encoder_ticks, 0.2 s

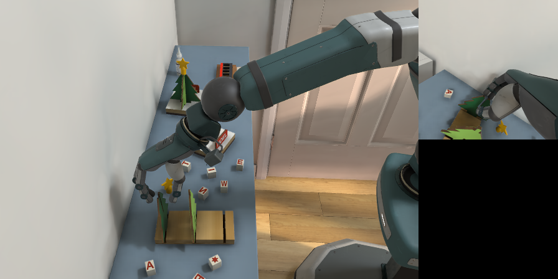R joints -24 23 87 31 18, 634 281 114, -2 20 -98, 99 16 2, 30, tips 15 24 125, 21 69 125, 4 69 125. Torso joints 490. Base. Camera 428 679 660, 19 -71 -67, -97 -25 -1
1777,2305,3041,2398,2256,30,15,24,125,21,69,125,4,69,125,490,0,0,2048

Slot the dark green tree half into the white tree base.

1777,2313,3059,2371,2256,30,15,24,124,21,69,125,4,69,125,490,0,0,2048
